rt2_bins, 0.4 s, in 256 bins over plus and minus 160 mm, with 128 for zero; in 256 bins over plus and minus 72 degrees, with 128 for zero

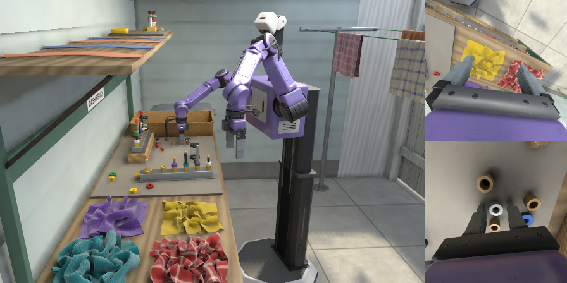R 424 -457 26, 0 0 -100, -19 -98 0, 43. L 405 426 291, 0 0 -100, 0 100 0, 94. Base. Camera 823 1552 749, -27 -90 -33, -96 28 0

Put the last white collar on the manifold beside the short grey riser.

0 128 128 128 128 128 128 247 128 128 128 128 128 128 0 128 128 128
